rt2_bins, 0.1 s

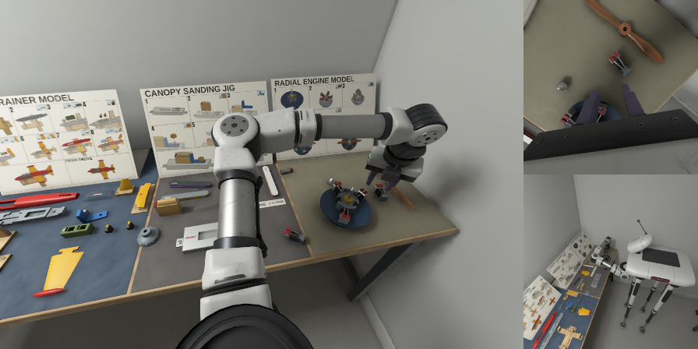R 577 -431 88, 20 -17 -96, -64 -77 0, 40. Base. Head -11 43. Camera 251 -16 497, 72 -15 -68, -20 -98 0

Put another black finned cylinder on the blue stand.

0 129 120 127 128 126 151 163 128 128 128 128 128
